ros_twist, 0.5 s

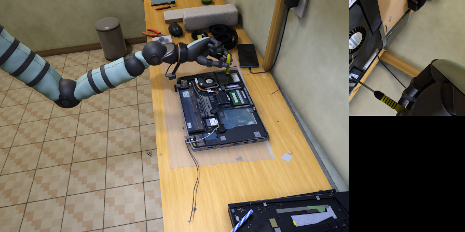R 708 -5 125, 79 -58 -18, 59 81 -2, 4, tips 15 36 124, 21 55 125, 5 54 125, -12 43 56, -28 40 51. Base. Camera 495 -667 610, 2 69 -73, 99 -12 -8

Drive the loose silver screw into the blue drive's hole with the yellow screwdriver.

twist: {linear: {x: 0.000, y: -0.004, z: 0.000}, angular: {x: 0.00, y: -0.01, z: 0.74}}
gripper: {position: 0.000}
thumb: {thumb_x: 0.000, thumb_y: 0.000, thumb_z: 0.000}
index: {index_x: 0.000, index_y: 0.000, index_z: 0.000}
middle: {middle_x: 0.000, middle_y: 0.000, middle_z: 0.000}
ring: {ring_x: 0.000, ring_y: 0.000, ring_z: 0.000}
little: {little_x: 0.000, little_y: 0.000, little_z: 0.000}
cmd_vel: {linear: {x: 0.000, y: 0.000}, angular: {z: 0.000}}
